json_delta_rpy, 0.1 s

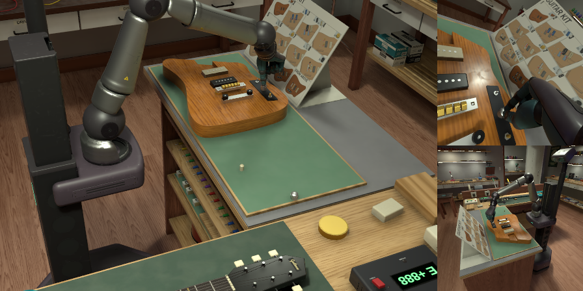R 598 81 950, 0 0 -100, 71 71 0, 0, tips 15 40 124, 17 51 125, 7 43 70, -10 40 63, -21 40 56. Base. Camera -184 -1321 1831, 33 74 -58, 92 -39 2

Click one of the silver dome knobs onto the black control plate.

{"arm": {"position": {"x": 0.0, "y": 0.2, "z": -1.3}}}
